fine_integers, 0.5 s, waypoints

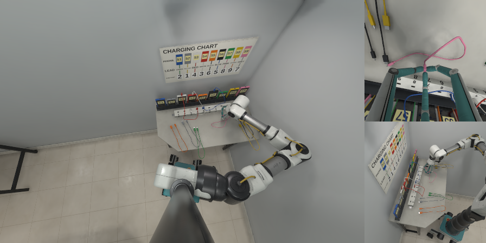R 542 -233 60, 13 11 -98, -12 99 9, 6, tips 0 -10 199, 8 4 199, -8 5 199. Base. Camera 37 3 1080, 35 8 -93, 20 -98 0
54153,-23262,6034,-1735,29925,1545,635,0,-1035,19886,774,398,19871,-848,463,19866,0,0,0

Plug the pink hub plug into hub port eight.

59033,-27242,4309,2607,31264,43,0,0,-333,19685,358,-201,19658,-450,-33,19666,5,2,3
